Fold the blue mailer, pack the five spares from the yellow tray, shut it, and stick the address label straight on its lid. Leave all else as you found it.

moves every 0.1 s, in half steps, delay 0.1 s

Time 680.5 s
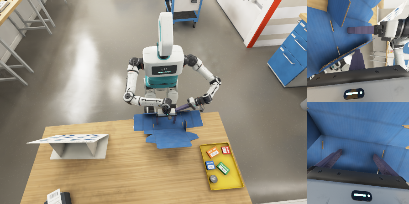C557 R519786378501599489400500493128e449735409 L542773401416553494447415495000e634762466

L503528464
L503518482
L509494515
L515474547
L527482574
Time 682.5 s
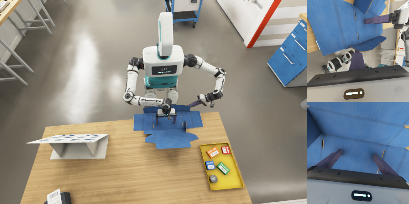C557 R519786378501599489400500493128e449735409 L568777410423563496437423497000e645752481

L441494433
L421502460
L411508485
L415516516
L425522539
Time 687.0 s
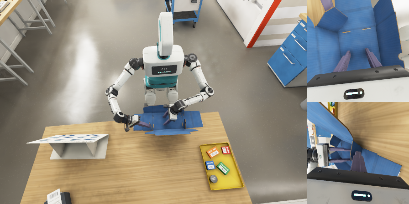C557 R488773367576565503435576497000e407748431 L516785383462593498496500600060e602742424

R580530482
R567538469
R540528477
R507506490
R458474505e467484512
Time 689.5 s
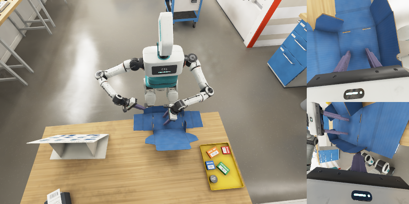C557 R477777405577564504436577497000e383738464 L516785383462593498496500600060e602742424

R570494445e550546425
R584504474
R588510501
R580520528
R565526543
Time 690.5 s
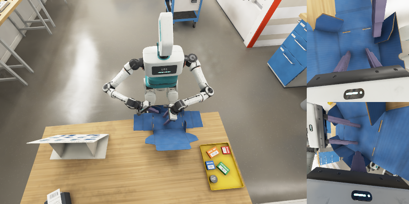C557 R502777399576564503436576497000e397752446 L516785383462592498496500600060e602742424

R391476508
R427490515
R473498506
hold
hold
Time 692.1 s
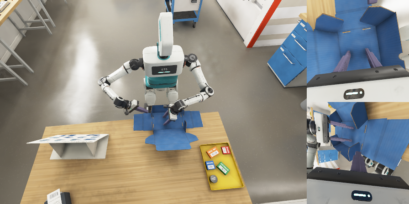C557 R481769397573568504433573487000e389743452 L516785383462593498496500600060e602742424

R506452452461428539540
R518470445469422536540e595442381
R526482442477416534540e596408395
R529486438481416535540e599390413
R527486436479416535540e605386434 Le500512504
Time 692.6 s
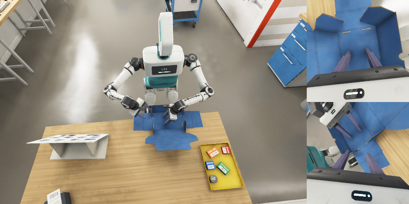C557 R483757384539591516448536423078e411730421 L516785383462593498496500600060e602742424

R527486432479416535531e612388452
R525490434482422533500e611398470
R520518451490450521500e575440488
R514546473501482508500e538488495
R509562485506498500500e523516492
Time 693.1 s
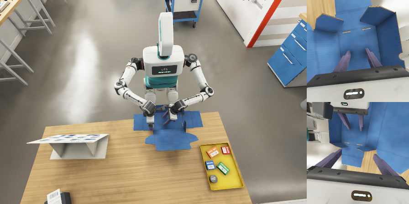C557 R491756369498599517505517402128e441705409 L516785383462592498496500600060e602743424

R511558493506502498500
R507534519504502500500
R501510544502500500500
R498500556
R496504558
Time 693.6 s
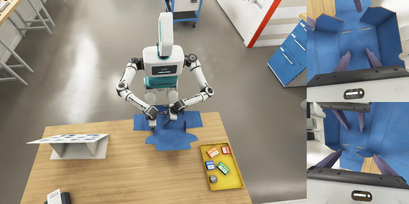C557 R492765372499598520505520402128e439708409 L516785383462593498496500600060e602743424

R496510558
R496516554502500500500e465502511
R497524534484500499500
R499530514468500500500
R500522504478500498500
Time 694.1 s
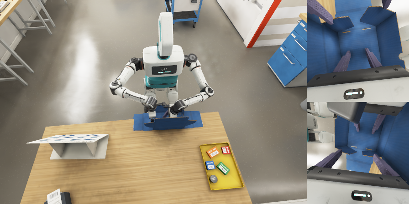C557 R492766385499599512505512401128e427708413 L516785383462592498496500600060e602743424

R500520500
hold
hold
R500524494498500500463
R501524492496500500500
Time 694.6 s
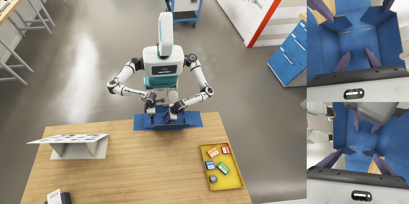C557 R492766386500600503505503400127e424708414 L516785383462593498496500600060e602743424

R501526490
R501528488496500500500
hold
hold
hold
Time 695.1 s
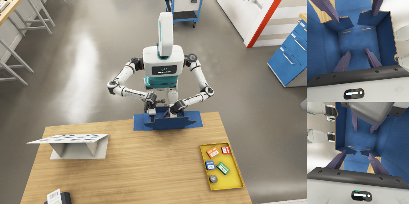C557 R492767385500600501505501400090e424708414 L516785383462593498496500600060e602743424

R500518496498500500464
R500518494
R501510490
R501504490
hold
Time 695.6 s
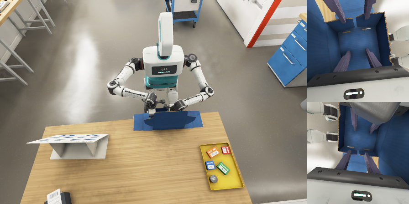C557 R492769384500600500505500400053e424709414 L516785383462593498496500600060e602743424

hold
hold
L501480508500500498480
L503434514500496498500
L511404515498486500500
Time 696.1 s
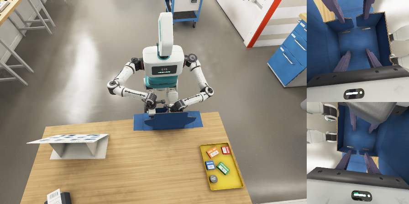C557 R492769384500600500505500400053e424709414 L516784384463593499496500600060e602742424

L529410518500472498500
L555430518500446494500
L579448518499424492500
L591460517497414492500
L589468517496412494500e556454524
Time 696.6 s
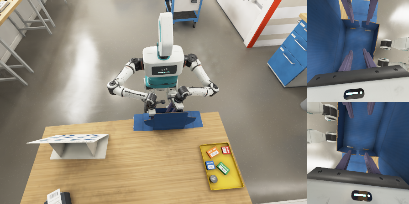C557 R492769383500600500505500400053e424709414 L527763389470594483458503591040e611732425

L579486514490414499500e550460526
L570502509484416505500e546474528
L564512507481418509500e532480522
L560518504479422508500e527474518
L547548493475436512500e527504520
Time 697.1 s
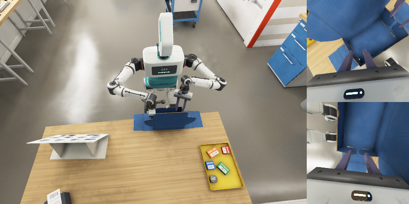C557 R492769383500600500505500400053e424709414 L548760392493590456406508532040e624724432

L530576480475452516500e522542522
L514578471485474513500e511548517
L503564462e501534508
L499558458e500526504
L499552462
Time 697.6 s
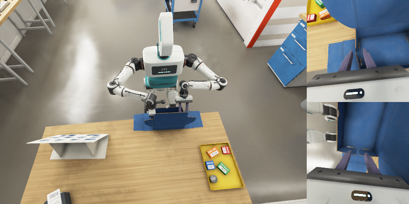C557 R492769383500600500505500400053e424709414 L556776386503581441400500495040e627730436

L500532478
hold
hold
hold
hold
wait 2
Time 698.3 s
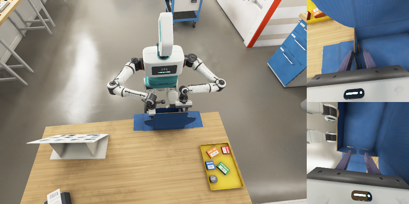C557 R492769383500600500505500400053e424709414 L555783382503581442400500495040e627734436

hold
L500500500500500500460
hold
hold
hold
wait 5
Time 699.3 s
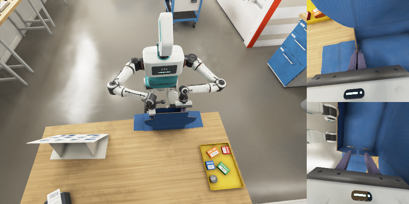C557 R492769383500600500505500400054e424709414 L555783382503581441400500495002e627734436

hold
R494466504502508496492
R487432511507518492500
R472442520513540481500
R456476527520560471500e418512546
R444496528527572464500e399524567
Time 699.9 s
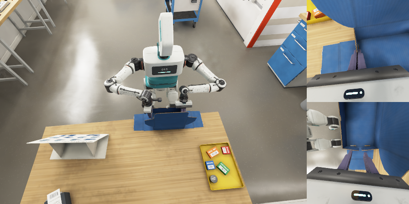C557 R488759387511599505484507402046e418707417 L556783381503581441400500495002e627734436

R444498528527576462500 L498502500
R444498526527578462500
R442500522529578462500
R438510521529574464500
R434524521529570464500
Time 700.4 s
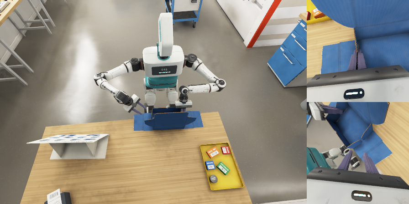C557 R472758393550586507432544441046e391715441 L555783381503581441400500495002e627734436

R430544521531564464500
R424560518533558466500
R422568518533556466500
R427564517528552468500
R453540511517534481500
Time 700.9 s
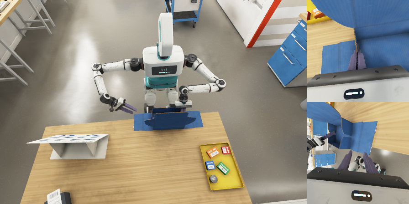C557 R452772399576565492435576500046e379719473 L555783381503581441400500495002e627734436

R484514503
hold
hold
hold
R500500500
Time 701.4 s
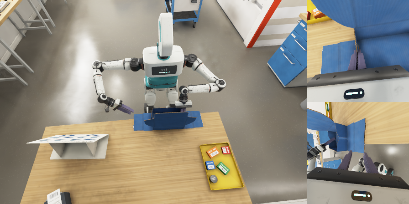C557 R448776400578562487439579510046e378718480 L555783382503581441400500495002e627734436

R500498502
hold
hold
R502500500
hold
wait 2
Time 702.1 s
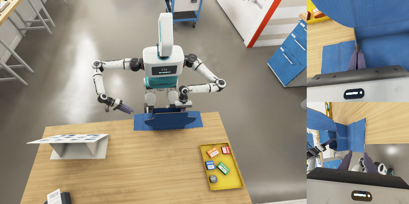C557 R448775400578562487439579510046e378718480 L555783381503581441400500495002e627734436

R496506498
R476540494500504496500
R458576493498506494500
R466598495498504496500
R488598497500502498500
R522564502500502500500
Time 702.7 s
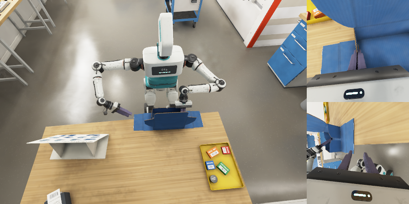C557 R442789399579559485442581511046e378720477 L555783382503581441400500495002e627734436

R546518503
R540466503
R522434500
R530424502500498500500
R550430502500496500500
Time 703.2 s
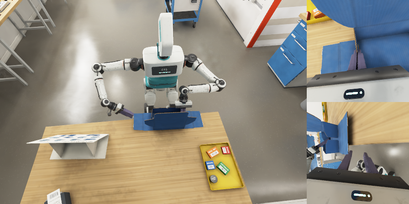C557 R449790399579559484442581511045e378720476 L555783381503581441400500495002e627734436

R566442497500492498500
R577450490500488498500
R580456480500484496500e509510436
R580460472500484494500e514506419
R577466462500484494500e525506412
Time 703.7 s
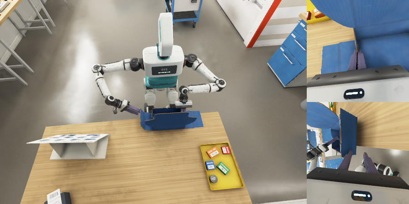C557 R466775398581558491442581506045e379721470 L556783381503581441400500494002e627734437

R575472458498484496500
R575482458498486498500
R571490459500488502500
R573494465499492512500
R570506471498498524500
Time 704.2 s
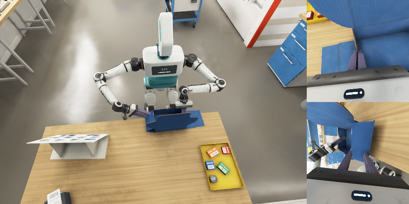C557 R485768388582558504442582498046e388722447 L558783381506581441400501491003e627734436

R555520482497500538500
R539530493494500550500e553450438
R526540496490502553500
R525546492486504551500
R521550484473510544500
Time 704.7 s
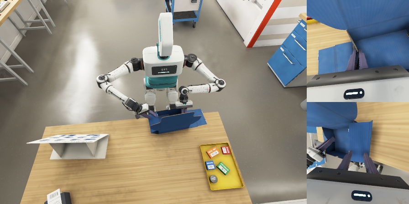C557 R493768384550586502414550496046e401710430 L558783381507580441401501490009e626734436

R520552471455514533500
R511564461446516528500
R498506494502500500500 L498506494502500500500
R498506502519496493500
R504490494500500494500
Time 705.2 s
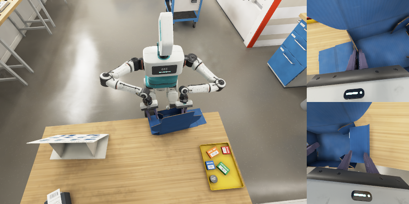C557 R495770382524595479403523493046e410700425 L559783381508580440401501488003e626735436

R504502502
hold
hold
hold
hold
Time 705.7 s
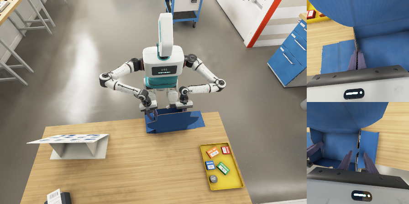C557 R496769381527594480404526493046e409700425 L559783380507580441401501489002e627735437

R488472499
R476444496
R470430496
R472436496
R482460497
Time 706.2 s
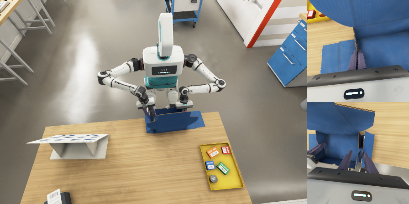C557 R491757380527594479404526493046e406698428 L558783380507580441401501489002e627735437

hold
hold
hold
hold
R506502500499464508540
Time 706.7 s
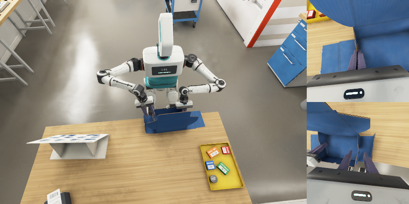C557 R490754380527594480404526493046e405697429 L558783380507580441401501489002e627735437

R512504503497428516540e526498478
R512506503497414520540
R510506503496414522540
R510504501497414520540
R510504501495412520522e544496473
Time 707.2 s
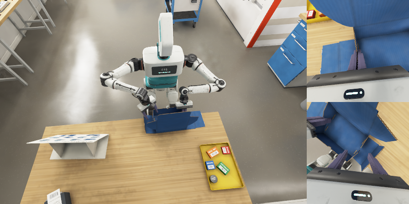C557 R492755381521598494426511433086e412697424 L558783380507580441401501489002e627734437

R510504501495412520500e546492475
R508502501497414520500e548494476
R508504499497414520500e548498477
R508508497495420518500e544500481
R507530488497450512500e527510486
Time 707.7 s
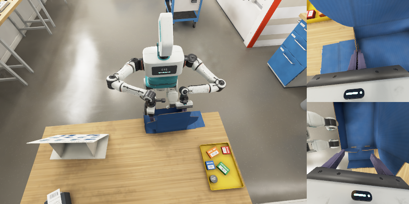C557 R495756381504600501498501400104e425696417 L558783380507580441401501489002e627734437

R503554484
R501562486
R500552494
R500530498
R500514498498500500500
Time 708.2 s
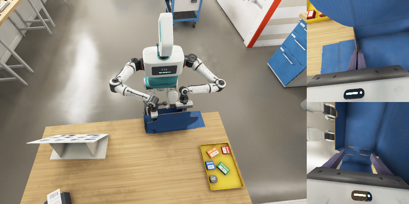C557 R495767378500600501512501401104e429701413 L558783380507580441401501489002e627734437

hold
hold
R498514500496502500475 L500500500500500498516
hold
hold
hold
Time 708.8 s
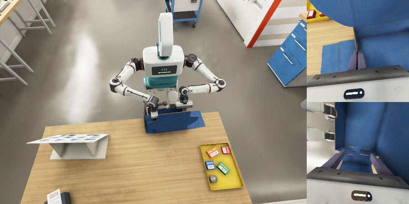C557 R495767378500600501512501401102e429701413 L558783381507580441401501489004e627734437

hold
L500500498
R500506500500500500500
hold
R500506498
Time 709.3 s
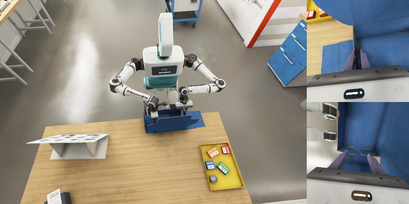C557 R495768378500600500512500401079e429702413 L559784380508580441401502489018e627734436

R500506496 L502498494502500500500
R500506494 L505496490504498500500
L505496492502498502500
hold
hold
hold
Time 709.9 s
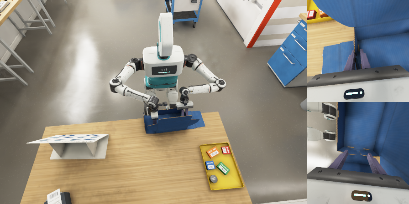C557 R495768377500600500512500401079e429702413 L559783379508581442401501488018e627734436

R500506496500500500475
hold
R500506494
hold
R500502498
hold
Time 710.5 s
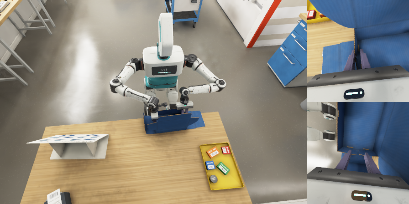C557 R496769376500600500512500401054e430702413 L559783379508581442401501488018e627734436

hold
R500502500504500500500 L500500500500498500482
R500502500506500500500
L498502500
hold
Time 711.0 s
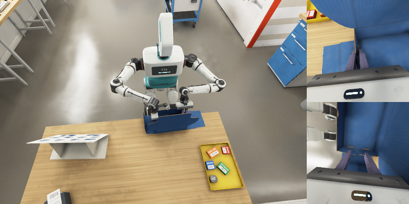C557 R496768376500600502512502401054e431702413 L559783379508581442401500487003e626734436

hold
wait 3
R496458504502504498492
R489416507502510494500e489462513
R471420508507532484500e456474525
R449454506516556475500e427500533
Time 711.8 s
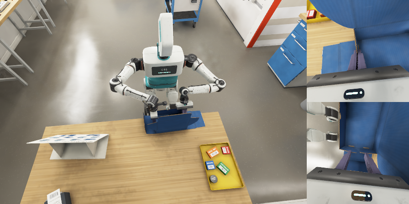C557 R495760377502600503509503400054e429699414 L559783379508581442401500487002e627734436

R432476503520572467500e404520545 L500502500
R430484503523578466500e399526557
R432492501527580466500
R436500495531578466500
R449518490539572465500
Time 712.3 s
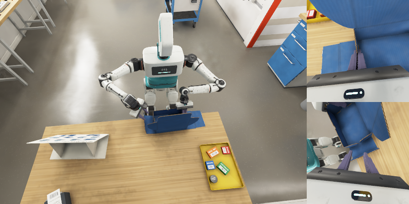C557 R478752378534593509451526417046e406703427 L559783379508581442401500487002e627734436

R461534487547566463500
R467546482551562464500
R471552480549556464500e476544526
R485568481537540461500e487548513
R497578484523522460500e498556504
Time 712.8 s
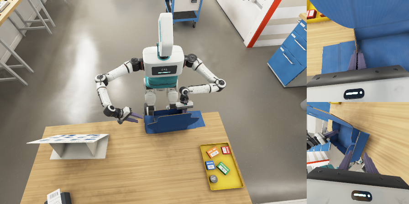C557 R467761374570571512433571478046e394716437 L559783379508581442401500488002e627734436

R501554490510510473500
R500518496
hold
R500500500500500502500
hold
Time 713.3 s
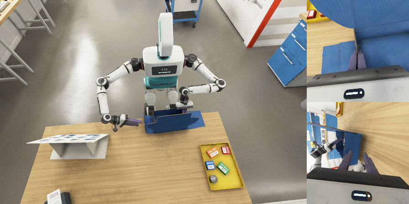C557 R467772372584554511447584493046e394724437 L559783379508581442401500488002e627734436

R502502500
R518518503500500498500
R534532507500500494500
R546530507e506526496
R550518508500500496500
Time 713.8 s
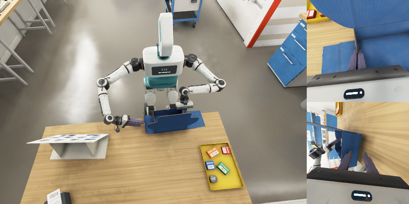C557 R473777373585552511449586493046e395727437 L559783379508581442401500488002e627734436

R554506508
R552492506
R546474505500500504500
R540462505500500506500
R542464505499500508500
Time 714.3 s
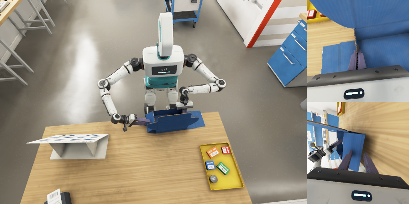C557 R484774375585552511448585493045e396728435 L559783379508581442401500488002e627734436

R548472506499500508500
R554482506499498510500e515478481
R552490508499500514500e520472475
R534496505499500510500
hold
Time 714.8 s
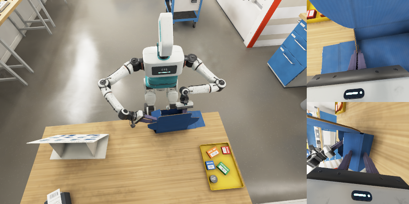C557 R497768376578561510439579492046e400721430 L559783379507581442401500488002e627734436

hold
R500500500
R502502500500500502500
R510508501496500522500
R516514503495498544500 L500504500
